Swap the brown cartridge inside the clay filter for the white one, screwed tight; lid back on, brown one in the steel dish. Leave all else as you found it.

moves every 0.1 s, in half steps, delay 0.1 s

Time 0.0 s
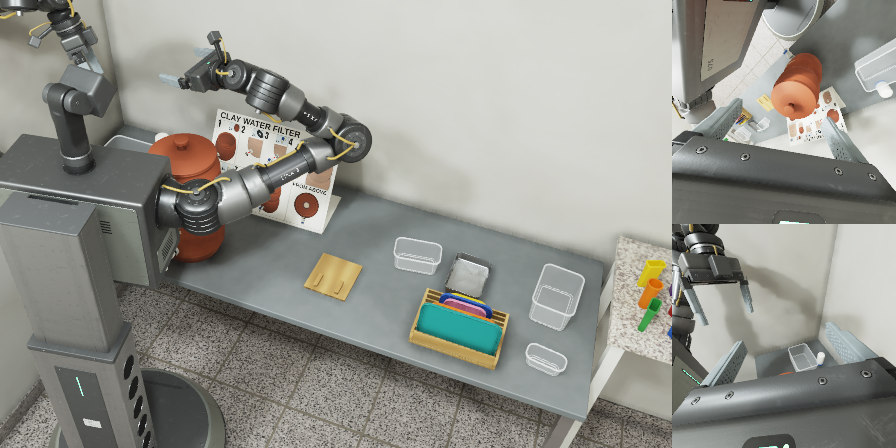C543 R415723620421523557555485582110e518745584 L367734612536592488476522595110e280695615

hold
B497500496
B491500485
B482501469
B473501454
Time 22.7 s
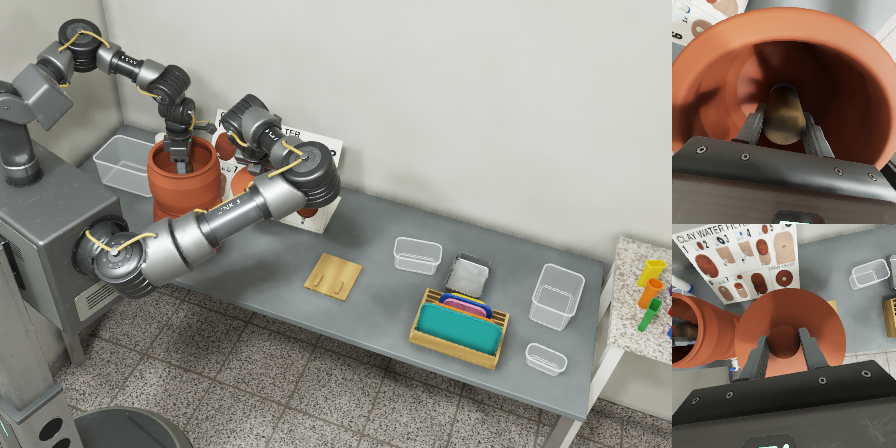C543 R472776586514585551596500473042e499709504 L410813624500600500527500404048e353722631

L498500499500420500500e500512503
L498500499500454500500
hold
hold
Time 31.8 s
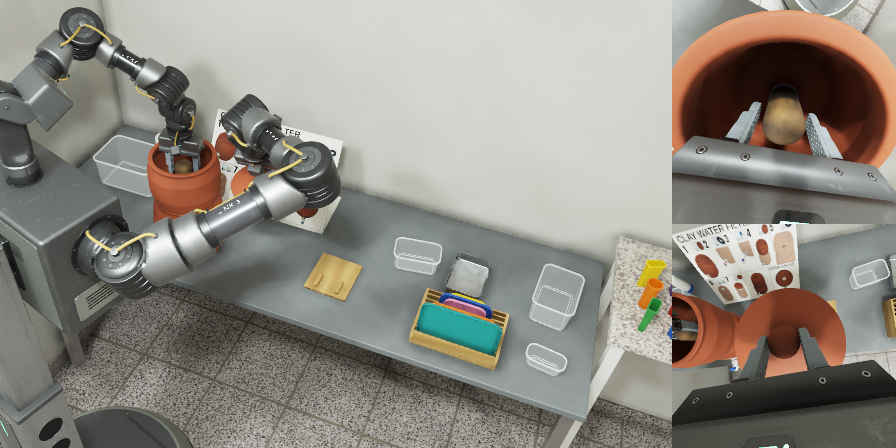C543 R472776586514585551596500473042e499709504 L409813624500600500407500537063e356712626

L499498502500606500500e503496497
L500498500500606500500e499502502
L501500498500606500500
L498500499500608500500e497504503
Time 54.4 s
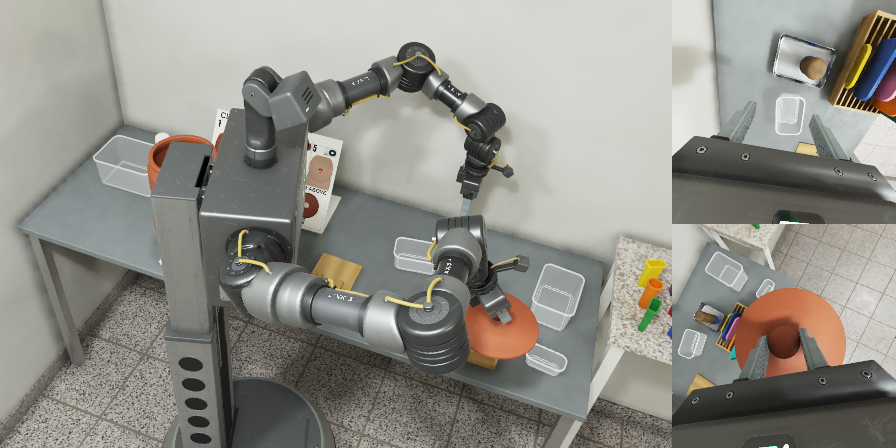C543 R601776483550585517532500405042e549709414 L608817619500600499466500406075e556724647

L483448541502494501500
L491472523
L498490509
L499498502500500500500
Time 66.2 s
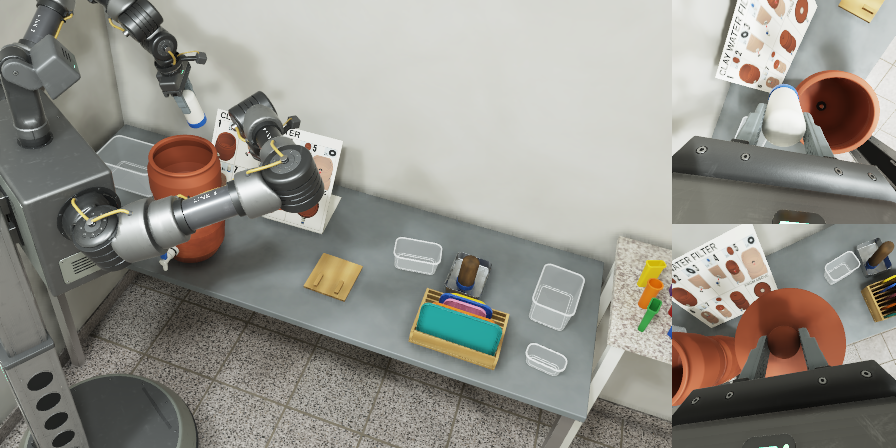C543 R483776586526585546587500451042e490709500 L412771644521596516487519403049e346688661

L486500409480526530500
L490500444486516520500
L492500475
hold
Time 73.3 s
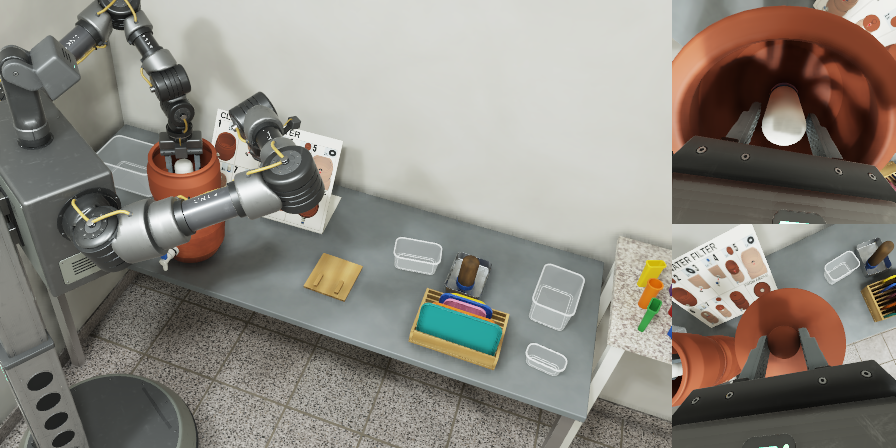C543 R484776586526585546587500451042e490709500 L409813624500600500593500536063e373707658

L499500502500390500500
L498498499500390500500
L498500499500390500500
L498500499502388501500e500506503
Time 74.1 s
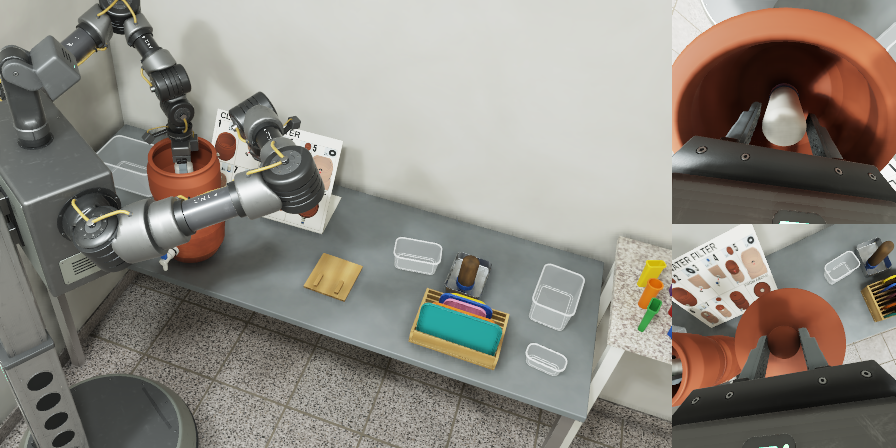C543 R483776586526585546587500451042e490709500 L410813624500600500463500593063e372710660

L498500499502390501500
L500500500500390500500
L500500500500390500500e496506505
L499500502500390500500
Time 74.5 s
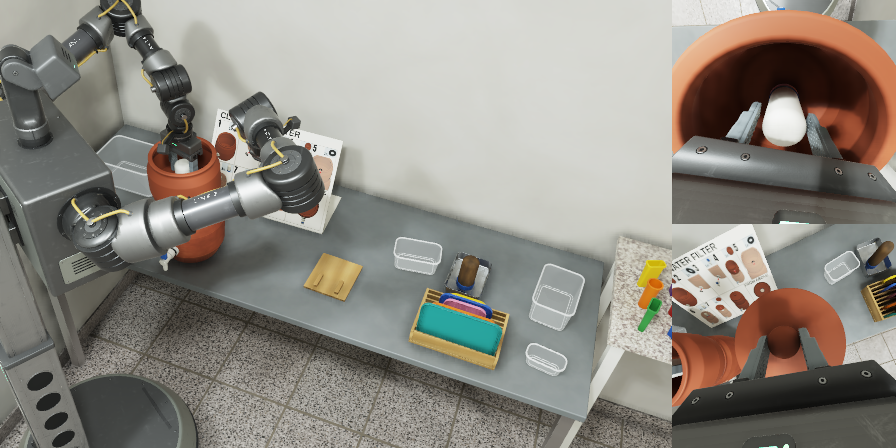C543 R484776586526585546587500451042e490709500 L410813624500600500408500539063e372713661

L497498500500390500500
L498498499500390500500
L498500499500390500500e502506501
L500500500502390501500
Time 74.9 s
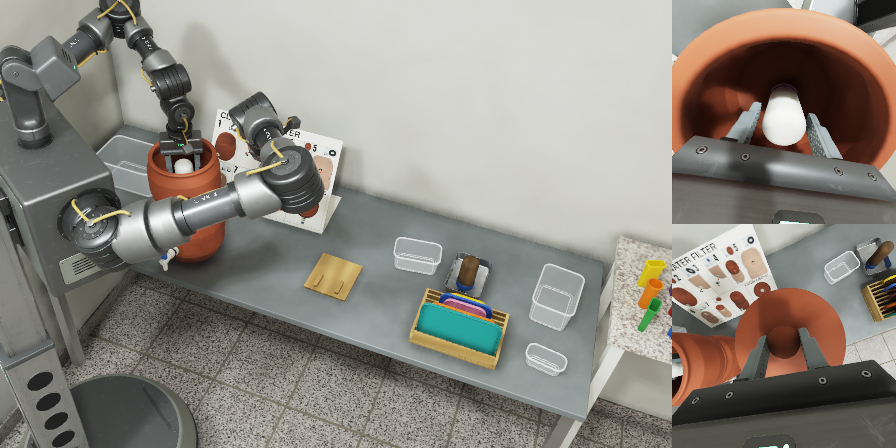C543 R483776586526585546587500451042e490709500 L409813624500600500408500462063e371715662

L500500500500392500500
L498500499500406500500
L497500500500426500500
L498500499500458500500
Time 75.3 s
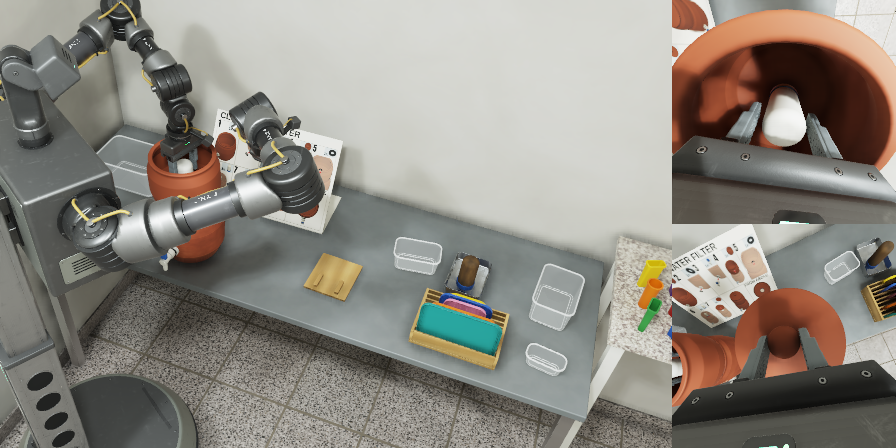C543 R484776586526585546587500451042e490709500 L409813624500600500455500411063e371717663

hold
L500498500500498500500
Le501492496
hold
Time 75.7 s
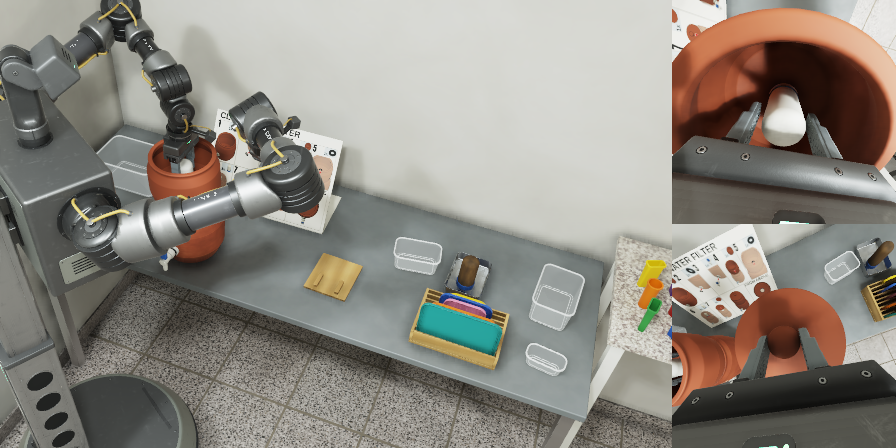C543 R483776586526585546587500451042e490709500 L409813624500600500467500406063e371716663

hold
hold
L498502499500500500460
L498502499500502500460
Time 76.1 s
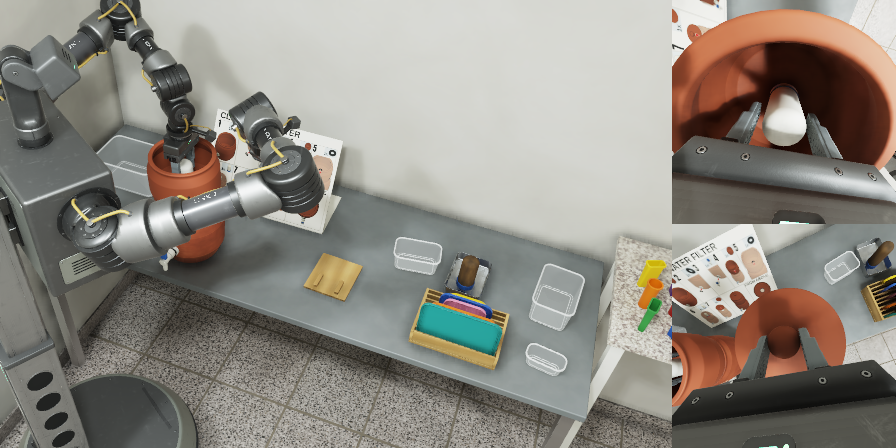C543 R483776586526585546587500451042e490709500 L409813624500600500467500406063e371716663

L498502499500506500460
L498500499500510500460
L498500499500522500490
L498500499500540500490
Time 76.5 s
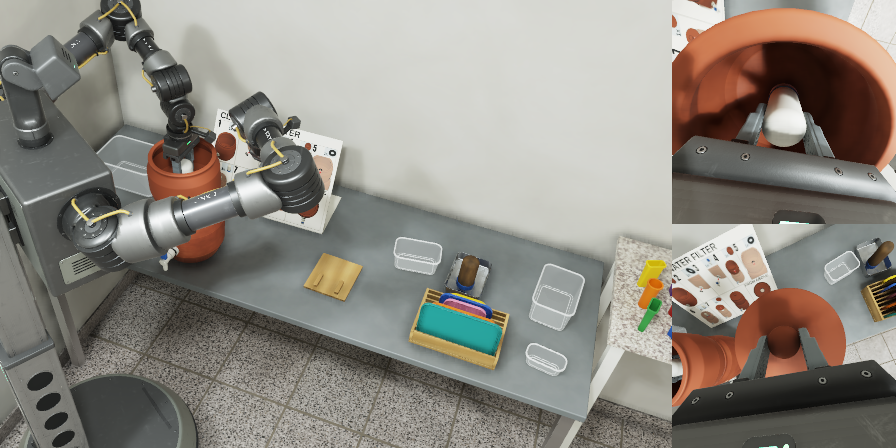C543 R483776586526585546587500451042e490709500 L409813624500600500462500408048e371716663

L498500499500564500490
L498500499500584500500
L498500499500600500500e502488494
L498500499500608500500
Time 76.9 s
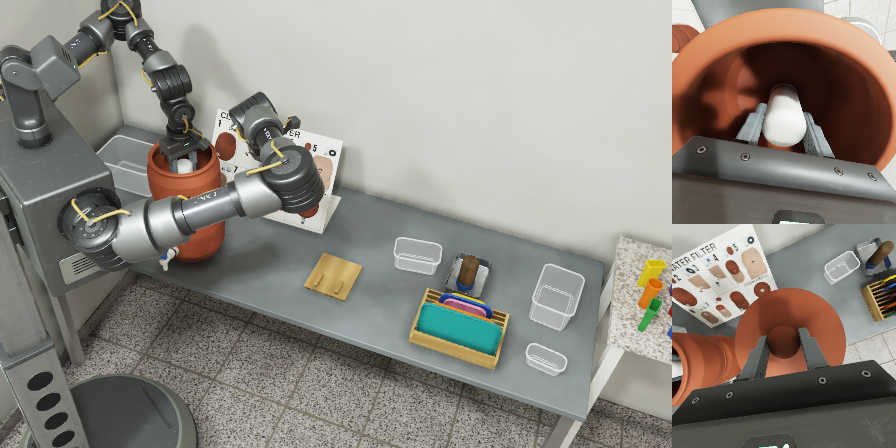C543 R483776586526585546587500451042e490709500 L409813624500600500417500445048e371715662

L498500499500610500500
L498500499500610500500e501488496
L500500500500610500500
L500500500500610500500
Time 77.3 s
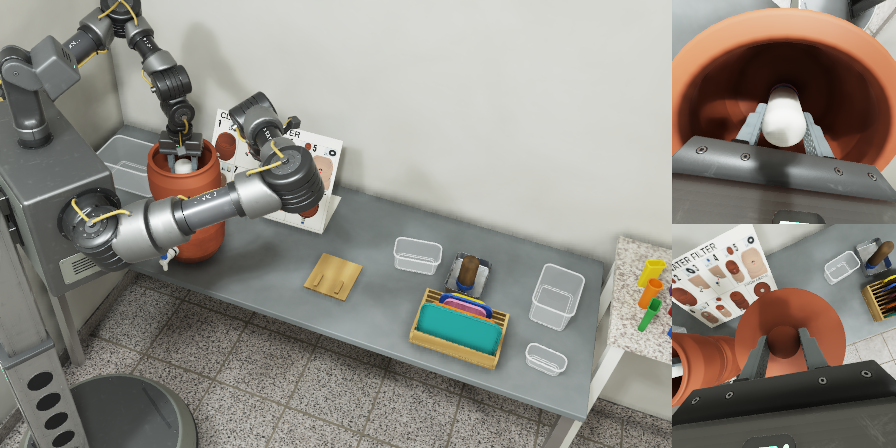C543 R483776586526585546587500451042e490709500 L409814624500600500402499521048e372713661

L500500500500610500500
L500500500500610500500e501488496
L500500500500608500500
L500500500500610500500
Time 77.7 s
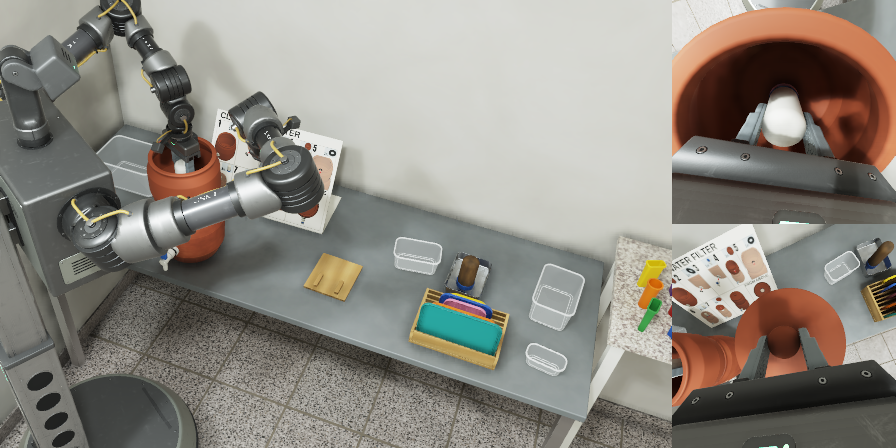C543 R483776586526585546587500451042e490709500 L409814624500600501446499584048e372711660

L500500500500610500500e501490496
L500500500500610500500
L500500500500610500500
L498500499500610500500e501488493
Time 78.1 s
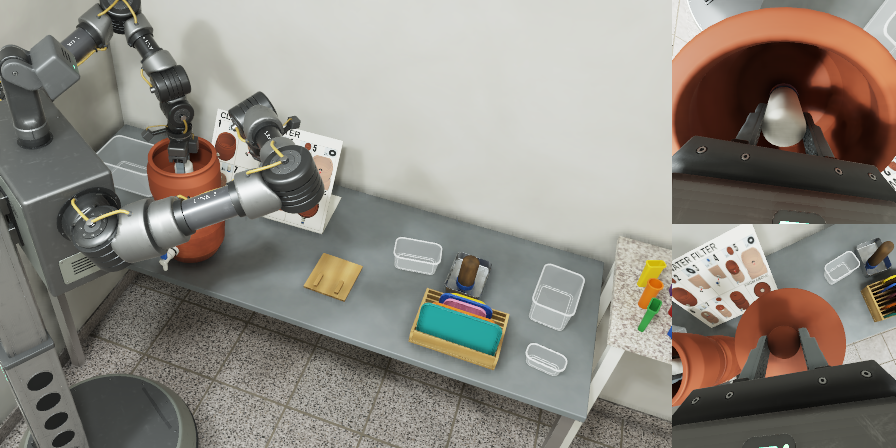C543 R483776586526585546587500451042e490709500 L409814624500600500521500598048e372710659

L498500499500610500500
L498500499500610500500
L498500499500610500500e502490494
L498500499500612500500
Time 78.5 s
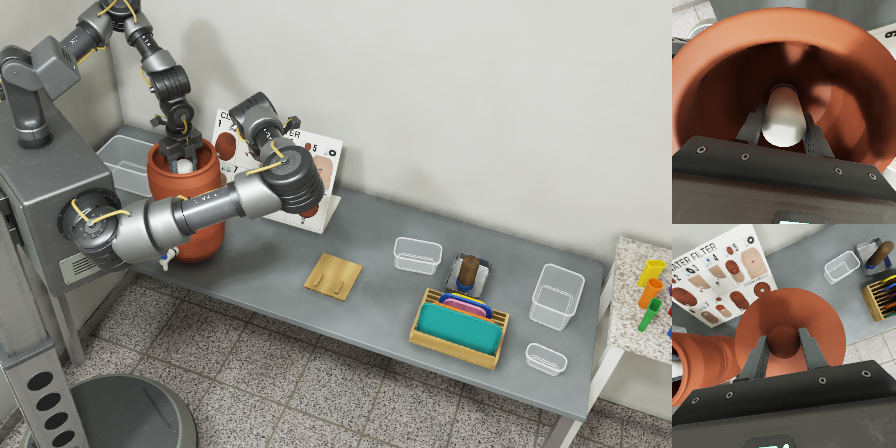C543 R483776586526585546587500451042e490709500 L409814624500600500584500554048e373707658

L498500499500612500500
L498500499500608500500e504490493
L498500499500596500500
L498500499500576500500
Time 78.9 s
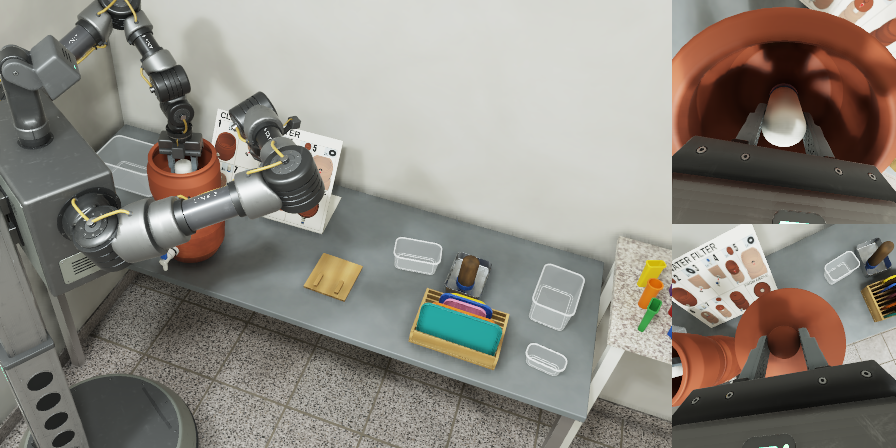C543 R484776586526585546587500451042e490709500 L409814624500600500599500489048e373706657

L498500499500546500500
hold
hold
hold
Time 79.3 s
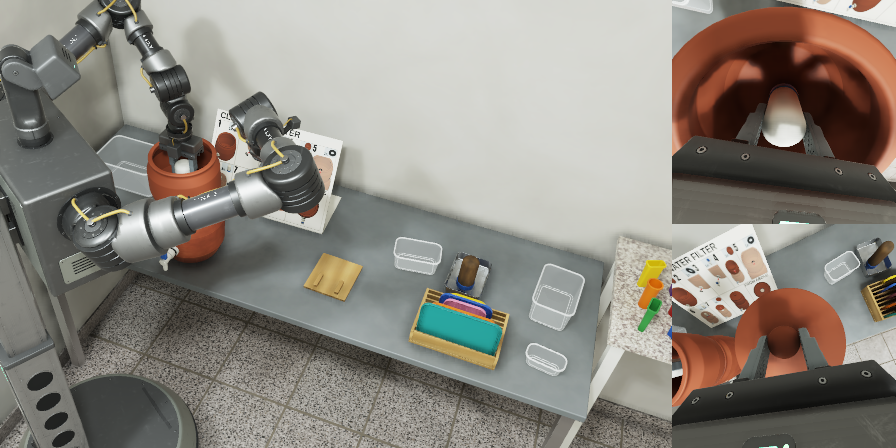C543 R483776586526585546587500451042e490709500 L409814624500600500593500462048e373705657

L498498499500498500514
hold
L498498499500496500500
L498498499500490500500
L500498500500476500500
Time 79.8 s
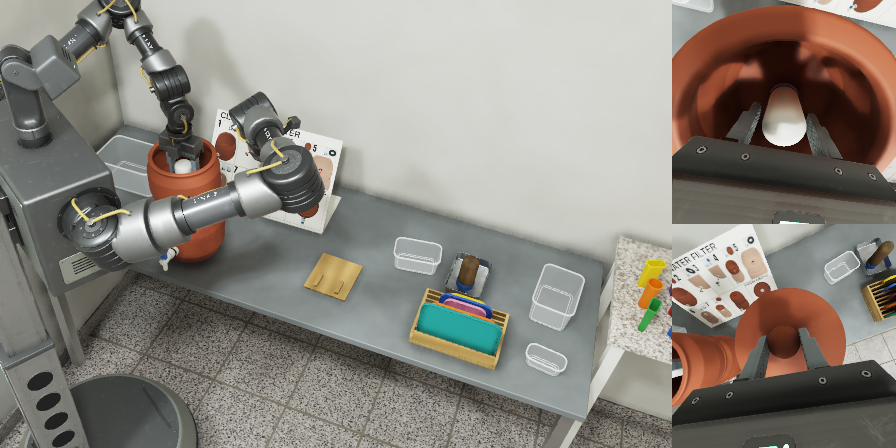C543 R483776586526585546587500451042e490709500 L409814624500600500593500464062e373705657

L500500500500460500500
L500500500500436500500
L498500499500416500500e499504502
L498500499500402500500
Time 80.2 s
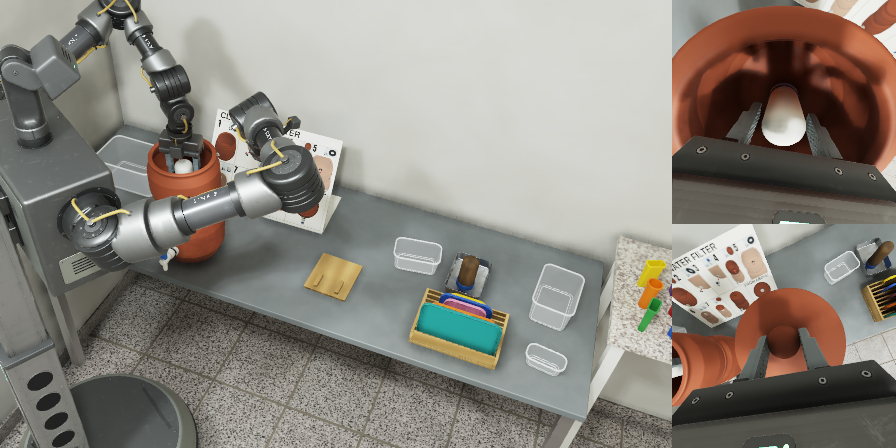C543 R483776586526585546587500451042e490709500 L409814624500600500600500492062e373706657

L498498499500394500500
L500498500500390500500
L499500502500388500500e500506503
L499500502500388500500
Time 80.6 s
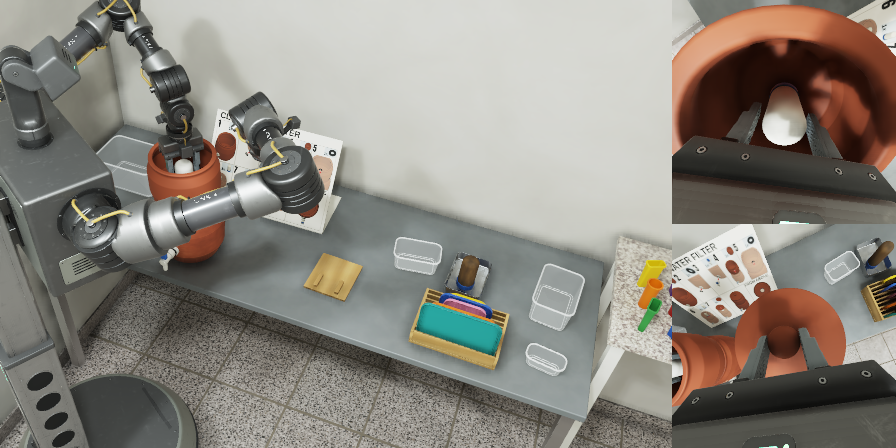C543 R483776586526585546587500451042e490709500 L409813624500600500580500561062e372708658

L498500499500390500500
L498500499500390500500
L498500499500390500500e500506503
L500498500500390500500
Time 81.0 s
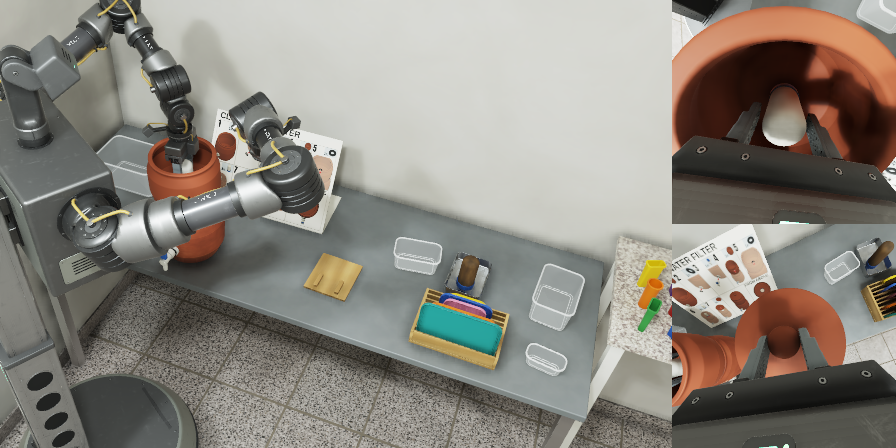C543 R483776586526585546587500451042e490709500 L409814624500600500502500600062e372710660

L500498500500388500500
L498500499500388500500
L498500499500390500500e500508503
L497500500502390501500
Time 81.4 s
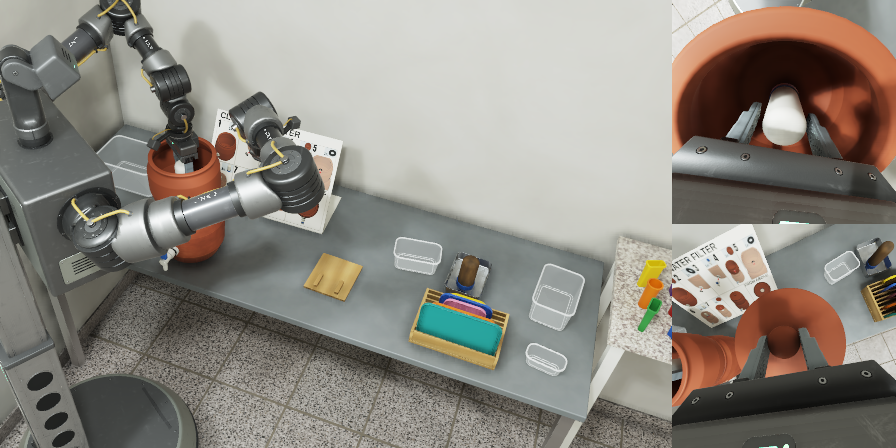C543 R483776586526585546587500451042e490709500 L409814624500600500430500572062e372712661

L500498500500390500500
L498500499500390500500e499510504
L499500502500390500500
L498500499500390500500
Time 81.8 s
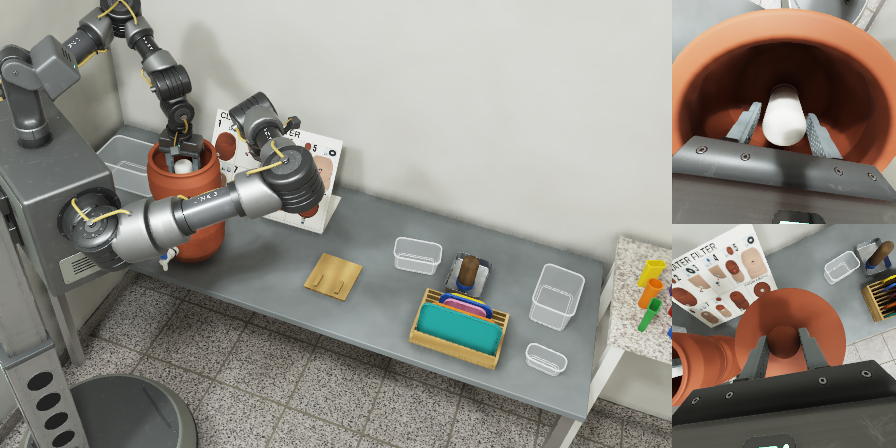C543 R483776586526585546587500451042e490709500 L409814624500600500400500500062e372714662

L498500499500390500500e499504502
L498500499500390500500
L500498500500392500500
L500498500500406500500
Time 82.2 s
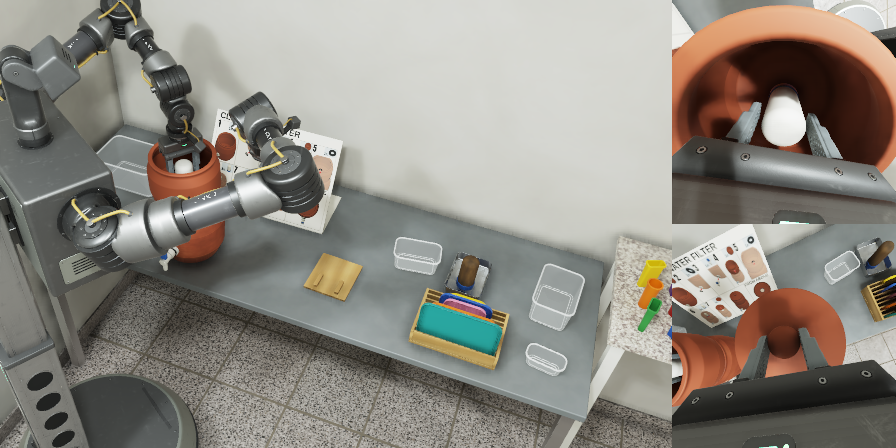C543 R483776586526585546587500451042e490709500 L409814624500600500423500437062e371715662

L500500500500428500500
L497500500500458500500
hold
hold
